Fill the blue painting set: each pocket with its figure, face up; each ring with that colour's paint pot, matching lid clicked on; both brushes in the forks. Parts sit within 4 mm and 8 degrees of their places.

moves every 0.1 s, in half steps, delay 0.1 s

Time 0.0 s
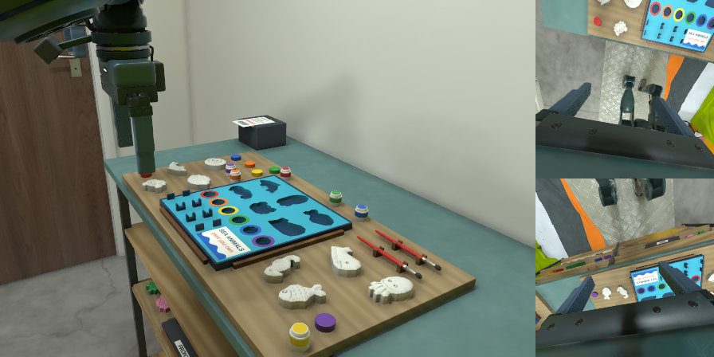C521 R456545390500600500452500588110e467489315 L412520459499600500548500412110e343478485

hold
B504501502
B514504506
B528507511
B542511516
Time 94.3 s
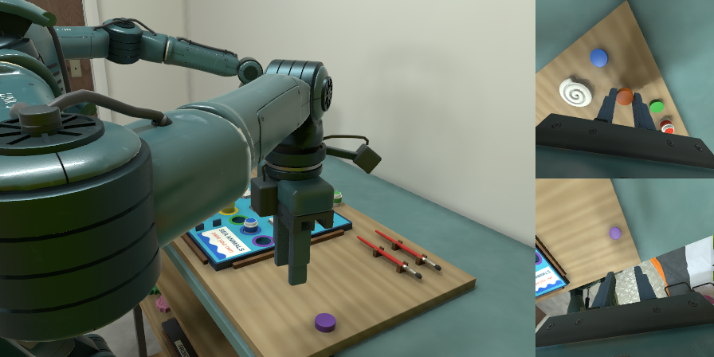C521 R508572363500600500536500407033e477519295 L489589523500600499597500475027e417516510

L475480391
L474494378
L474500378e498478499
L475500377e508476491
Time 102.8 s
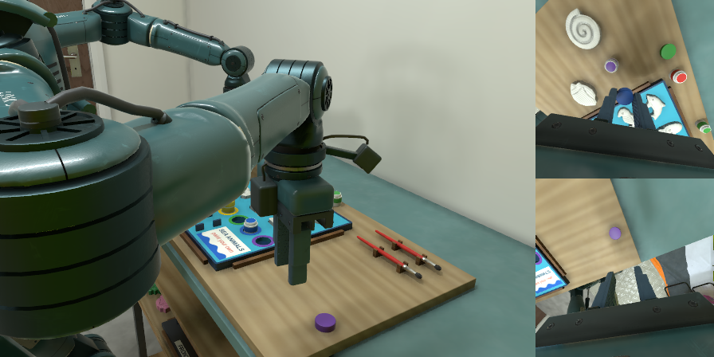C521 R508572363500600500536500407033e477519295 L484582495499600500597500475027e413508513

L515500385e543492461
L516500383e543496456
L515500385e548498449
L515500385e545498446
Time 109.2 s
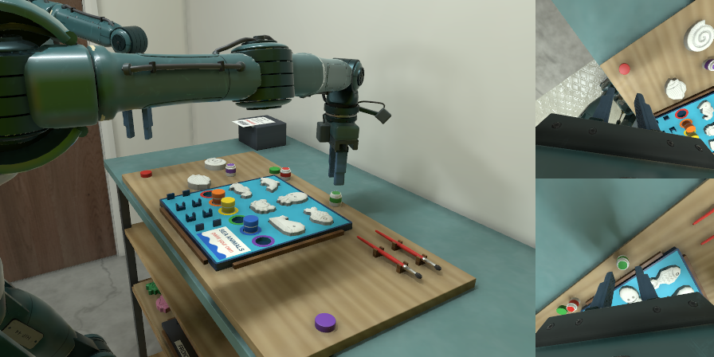C521 R537584467499600499511499401036e498520404 L425572500500600500597500475035e356502527

hold
hold
hold
R501508498
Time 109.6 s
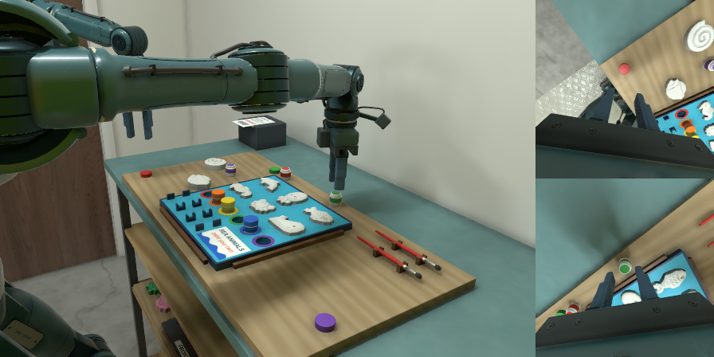C521 R538586467500600500510500400036e497522405 L425572500500600500597500475035e356502527

R500520500
R500534500
R500540500
R500532500
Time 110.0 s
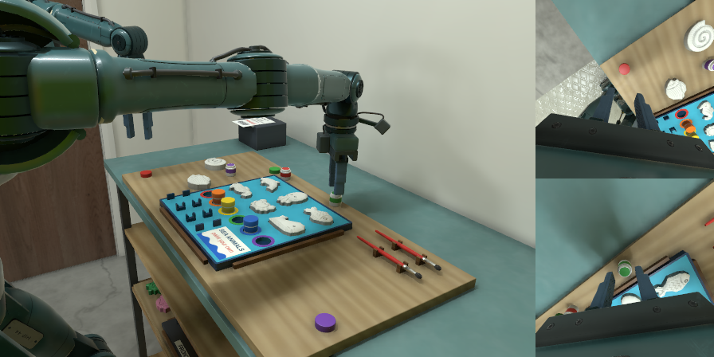C521 R538590467500600500510500400036e497524405 L425572500500600500597500475035e356502527

R500520500
R502508501
hold
hold
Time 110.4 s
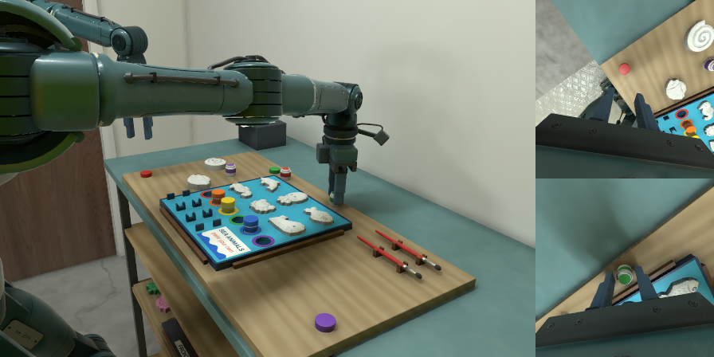C521 R538595467500600500510500400036e495527407 L425572500500600500597500475035e356502527

R500500500500500500482
hold
hold
hold
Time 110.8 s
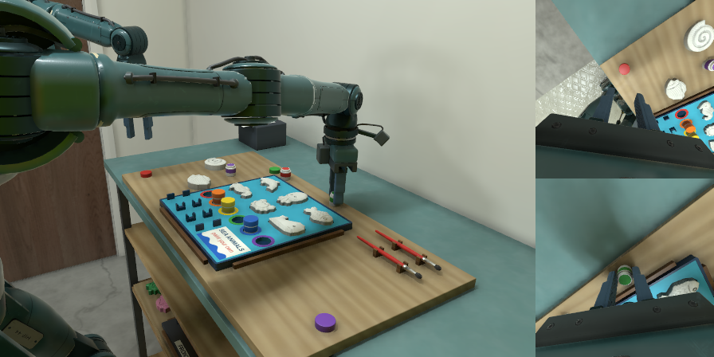C521 R538595467500600500510500400025e495527407 L425572500500600500597500475035e356502527

R498498499
R498488499500500500492
R500472500
R495446497
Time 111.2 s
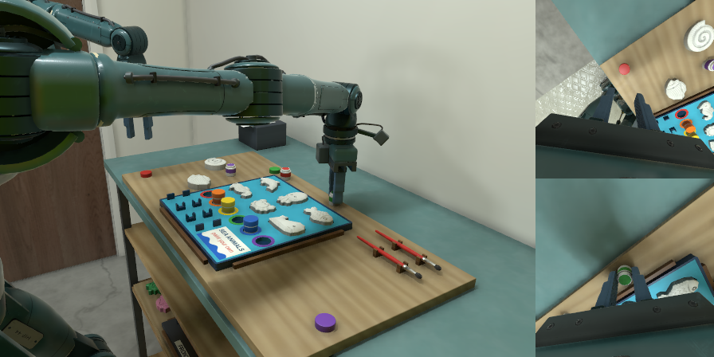C521 R538594467500600500510500400025e496526406 L425572500500600500597500475035e356502527

R484430492500502500500
R462446481500508500500
R443472470501512503500
R430490464501514503500
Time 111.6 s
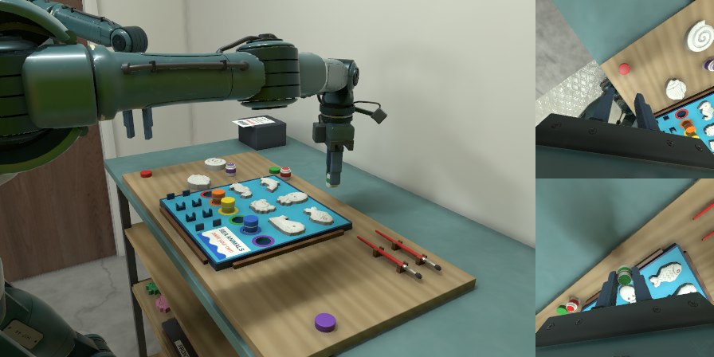C521 R534582465501600500507500400025e502518398 L425572500500600500597500475035e356502527

R417496456499516502500
R403498452499518502500e523474436
R398500449499520502500
R398500449499522502500
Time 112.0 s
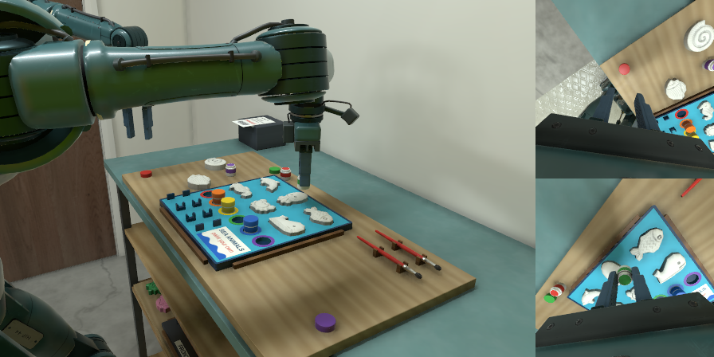C521 R517581456500600500496500400025e508513383 L425572500500600500597500475035e356502527

R397502446499522502500
R400506448499520502500
R416524458499516502500
R436540470499512502500
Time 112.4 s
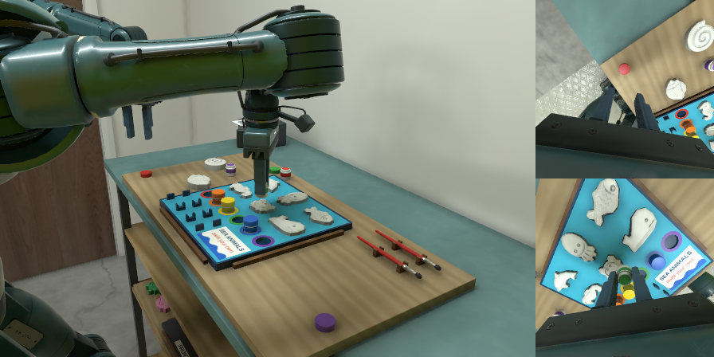C521 R496581445501600500481500402025e510510374 L425572500500600500597500475035e356502527

R466542484
R487532494500502500500
R498516499
R500506500
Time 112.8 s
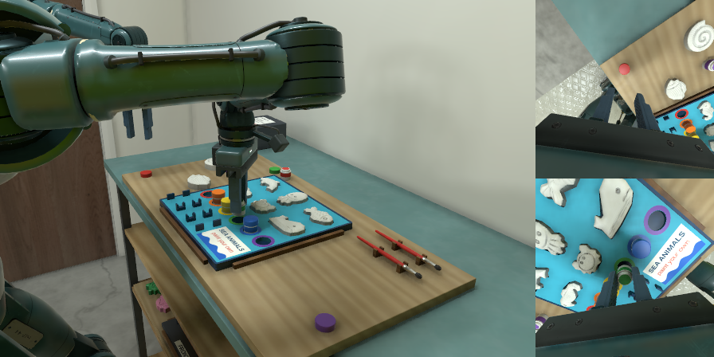C521 R487589441500600500476500403025e511513373 L425572500500600500597500475035e356502527

hold
hold
hold
R500504500
R503508499
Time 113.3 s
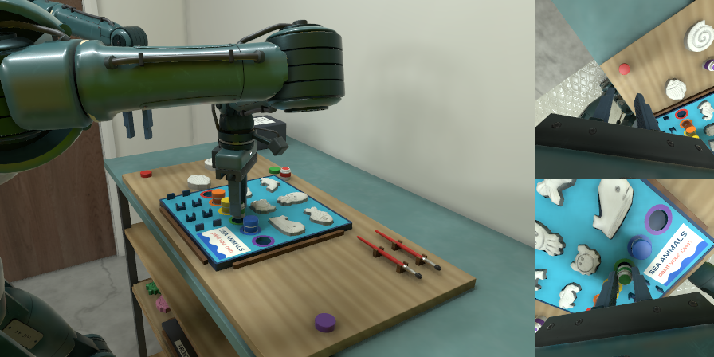C521 R487590441500600500476500403025e511513373 L425572500500600500597500475035e356502527

R503510499
R500510500
R500510500
R500510500
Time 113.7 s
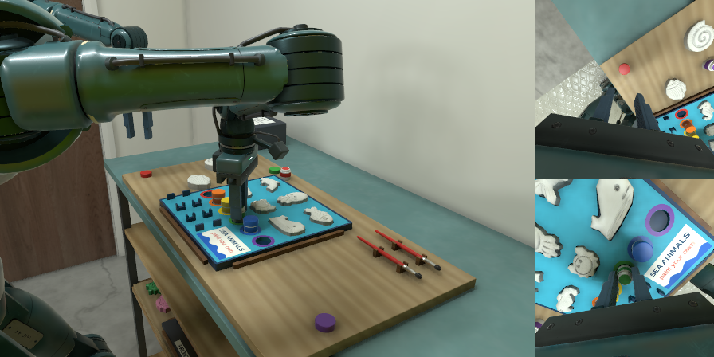C521 R488592441500600500476500403025e511514374 L425572500500600500597500475035e356502527

R500510500e499498506
R500510500
hold
hold
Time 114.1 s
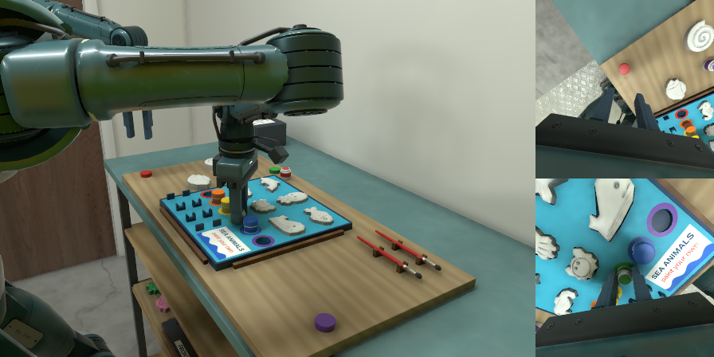C521 R488594441500600500476500403025e511514374 L425572500500600500597500475035e356501527

R500500500
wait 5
R500500500500500500510
R500500500500500500508
hold
hold
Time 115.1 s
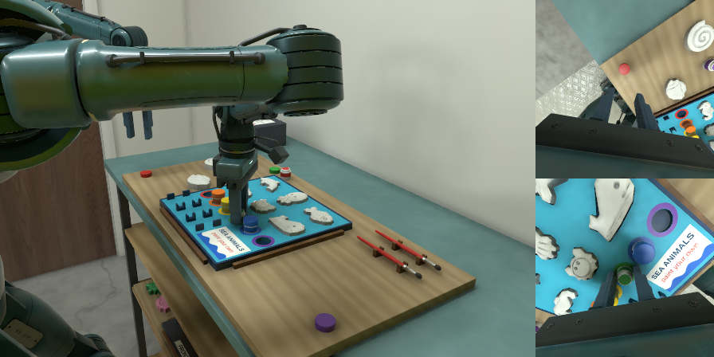C521 R488594441500600500476500403033e511514374 L425572500500600500597500475035e356501527

R500494500
R500480500
R500460500
R500436500
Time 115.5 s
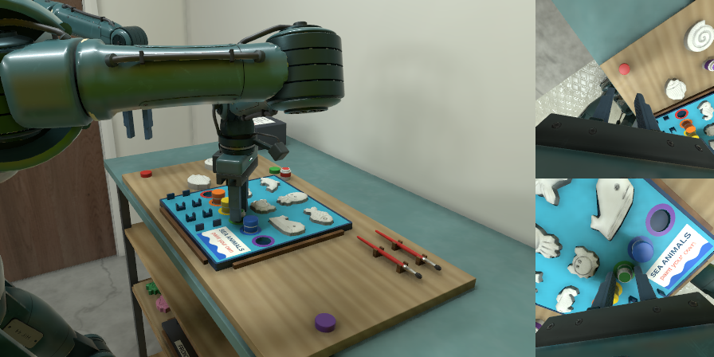C521 R488591441500600500476500403033e511514374 L425572500500600500597500475035e356501527

R500426500
R500438500
R500460500
hold
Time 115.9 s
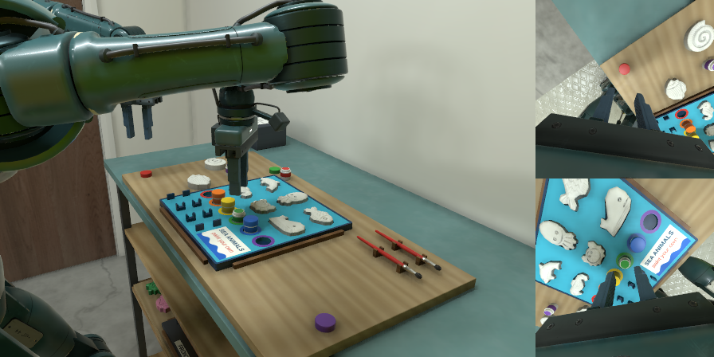C521 R488578441500600500476500403033e511507372 L425572500500600500597500475035e356501527

R500496500
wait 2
B500498497
B500493486
B501486472
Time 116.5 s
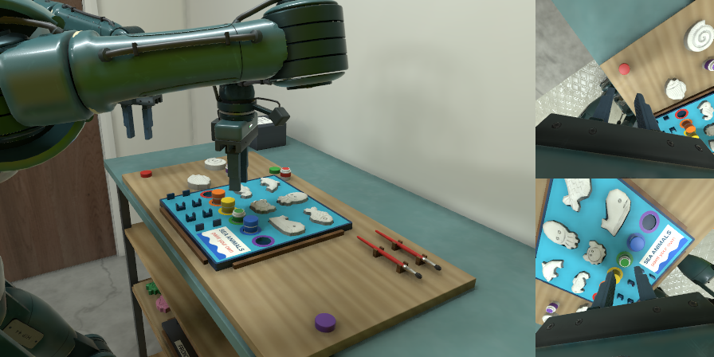C521 R488576441500600500475500403033e511506371 L425572500500600500597500475035e357501527

B501482464
B501484469
B500491483
hold
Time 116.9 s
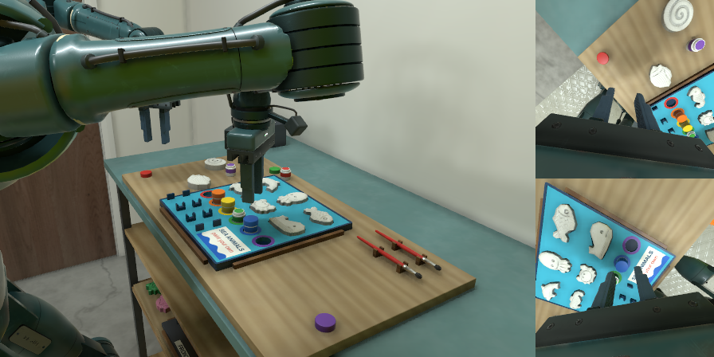C521 R495577427500600500467500406033e512506356 L438572492499600500594500466035e372501525

hold
hold
R501500498
hold
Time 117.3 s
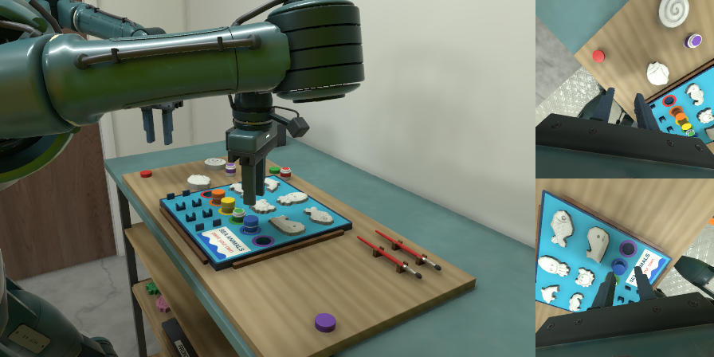C521 R495576426500600500466500406033e512506354 L439572491500600500594500466035e373501524

hold
hold
R503500486 L511502505
R508498466 L523506511500498500500
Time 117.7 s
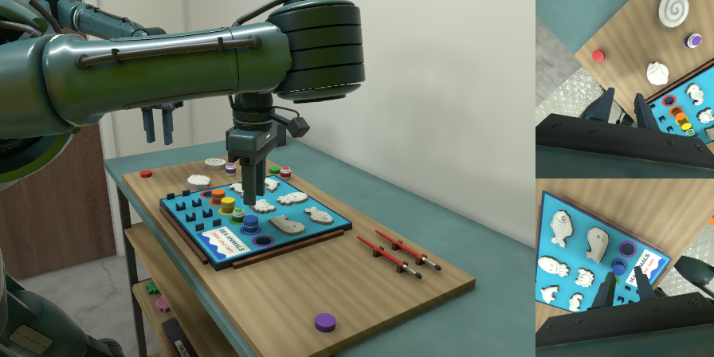C521 R495576426500600500466500406033e512506354 L439572491500600500594500466035e373501524

R516494435 L546512520500496500500
R522492409 L566516528500496500500
R528492389 L584520537500494500500
R529492381 L594524539500492500500e583502489
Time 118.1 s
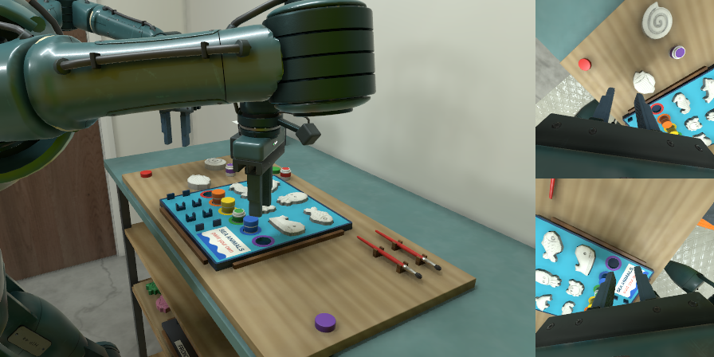C521 R499575411500600500466500406033e511506341 L450575496499600500595500468035e381501524

R528492378 L598526541500492500500e586502484
R528492378 L597526543501494498500
R528492378 L585528539501496498500
R528490378 L569534532501496498500
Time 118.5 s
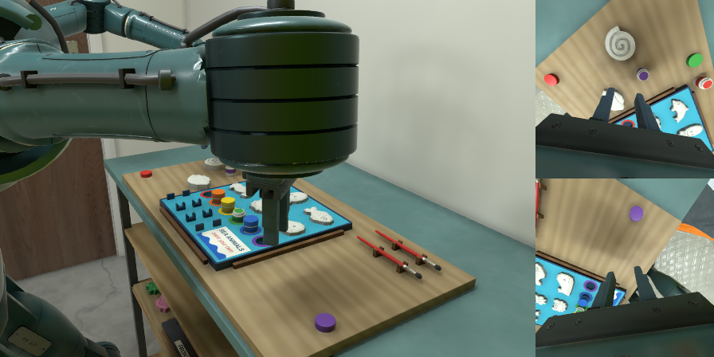C521 R505573385500600501466501406033e503508314 L470581505499600499596501473035e398502521

R528490384 L542534518
R524492396 L518528509
R517496424 L503516504
R512498452
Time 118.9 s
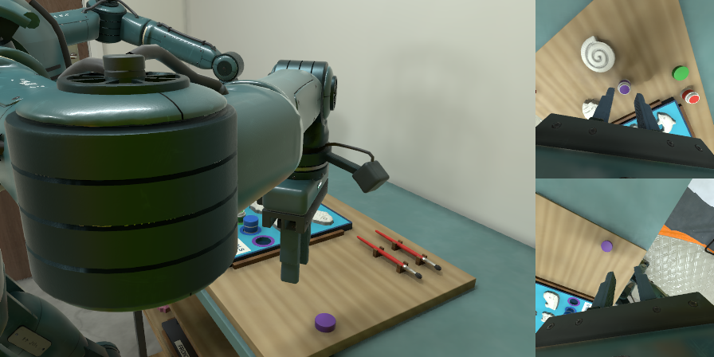C521 R510572362500600501466501406033e487513292 L478587508500600499597500475035e407507519

R507500477
hold
hold
hold
hold
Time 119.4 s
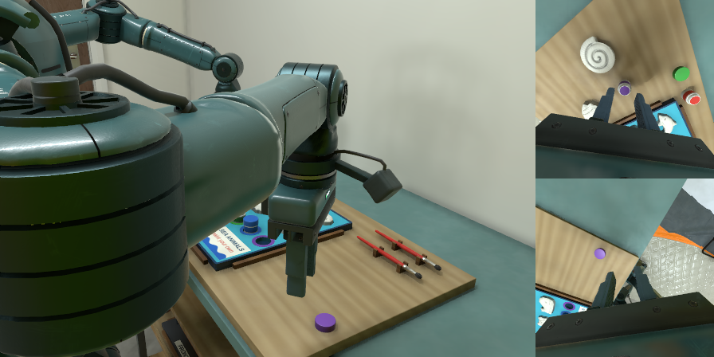C521 R511572358500600500467500406033e482515288 L478587508500600500597500475035e407508519

L500510500
L500520500
L500534500
L500538500
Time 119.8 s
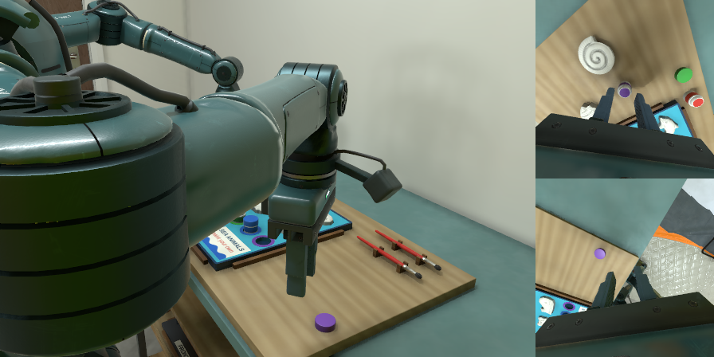C521 R511572358500600500466500406033e482515288 L478590508500600500597500475035e408509519

L500534500e511510496
L500520500500498500483
L500508500
L500502500500500500500
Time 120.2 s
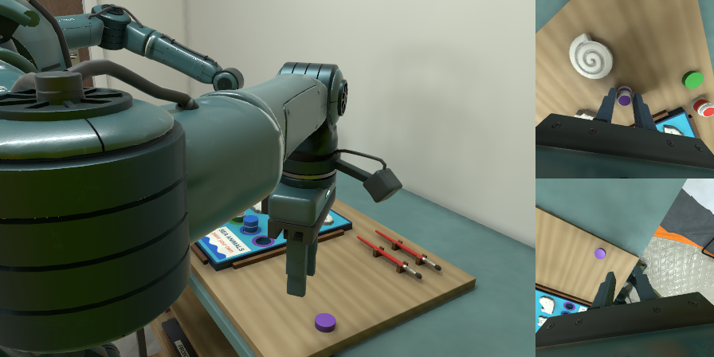C521 R511572358500600500466500406033e482514288 L478596508500600499597500476025e409511518

hold
hold
L500488500500500500492
L501470498
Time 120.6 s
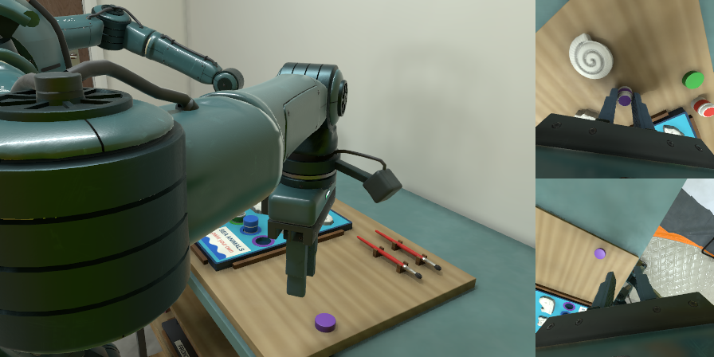C521 R511572358500600500466500406033e482515288 L478596508500600500597500475025e409511518

L504442487
L507426468
L516444430
L525476399e544480475
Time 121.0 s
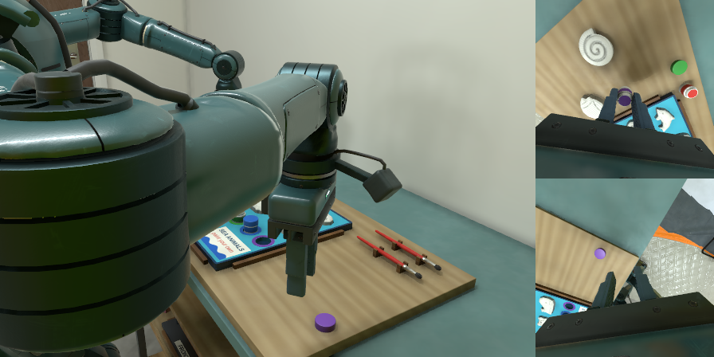C521 R511572358500600500466500406033e482515288 L479584503500600500597500475024e408506518

L528496383e560486465
L529498381e562488459
L527498380e561494456
L527500380e565498449
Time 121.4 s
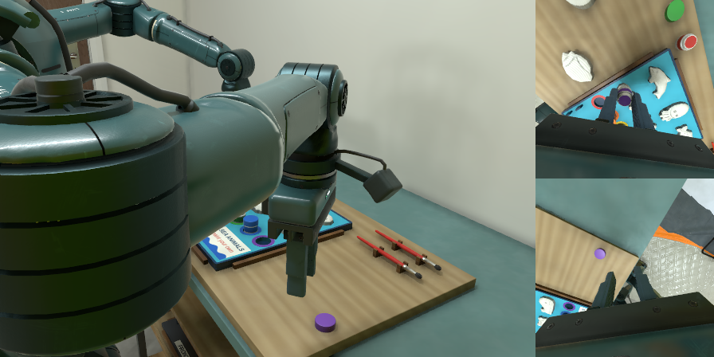C521 R511572358500600500466500406033e482515288 L484582479499600500597501475024e419503511

L529502381e566502443
L529500381e564502438
L529500381e564502429
L529500381e559504424
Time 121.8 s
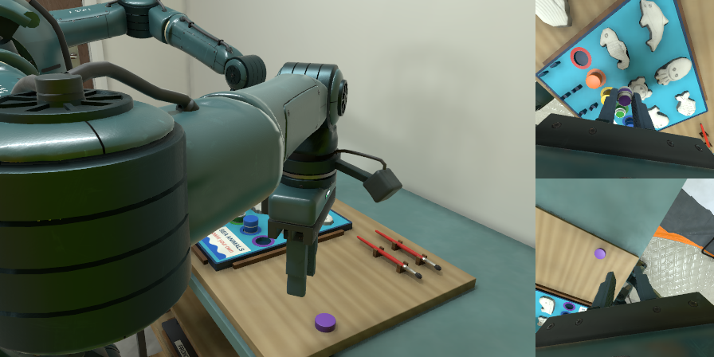C521 R511572358500600500466500406033e482515288 L490582454499600500597501475024e433503499

L529500381e555506420
L528504383
L525518394
L520534414
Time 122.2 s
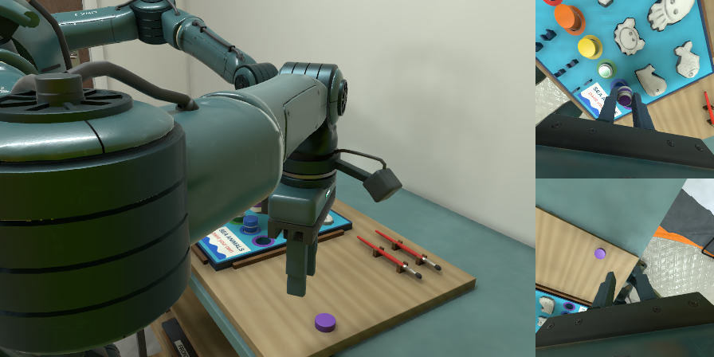C521 R511572358500600500466500406033e482515288 L496583429499600500597501475024e445504482

L512538452
L504534482
L503520499
L500508500
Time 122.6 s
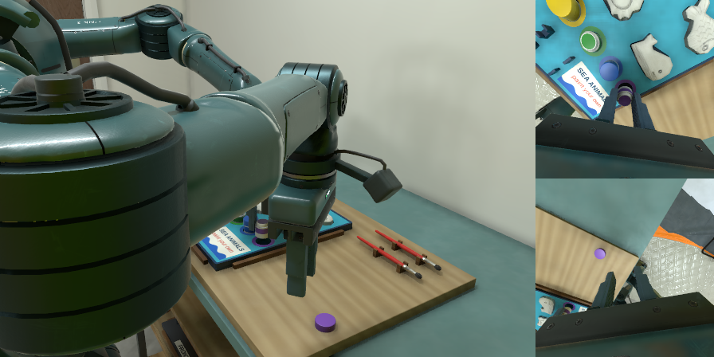C521 R511572358500600500466500406033e482515288 L498590420499600500597501475024e450510472

hold
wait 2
L502504501
L502506501
L502508501
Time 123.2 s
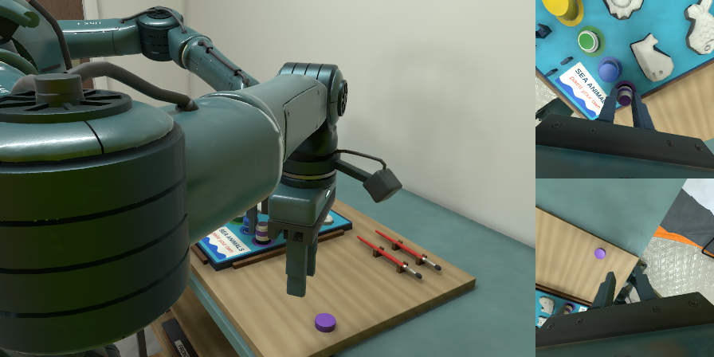C521 R511572358500600500466500406033e482515288 L498591420499600500597501475024e450511472

L500510500
L500512500
L500510500
L500510500
